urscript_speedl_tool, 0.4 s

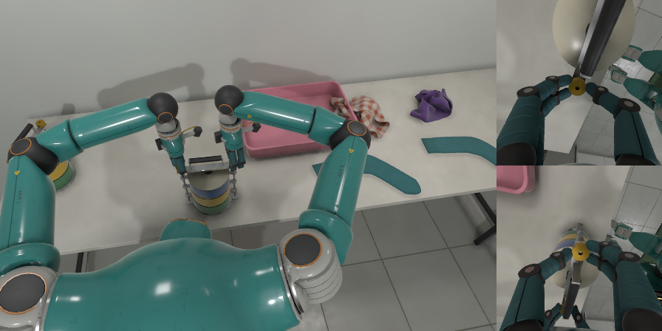R -43 779 593, 0 100 -1, 38 -1 -92, 18, tips 0 -18 145, 12 17 146, -12 18 146. L -196 778 569, 1 100 1, 39 1 -92, 19, tips 0 17 145, 12 -18 146, -12 -19 146. Base. Camera 987, 0 81 59, 100 0 0

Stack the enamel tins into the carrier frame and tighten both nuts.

speedl(in_tool([0.003, 0.002, 0.000, -0.01, 0.01, 1.80]), a=5) # right
rq_move(216) # right
set_thumb([0.000, -0.016, 0.004]) # right
set_index([0.000, 0.011, 0.002]) # right
set_middle([0.000, 0.013, 0.002]) # right
speedl(in_tool([-0.002, -0.001, 0.000, -0.01, 0.00, 1.82]), a=5) # left
rq_move(216) # left
set_thumb([0.000, 0.014, 0.004]) # left
set_index([0.000, -0.009, 0.002]) # left
set_middle([0.000, -0.014, 0.003]) # left
set_base([0.000, 0.000, 0.000])
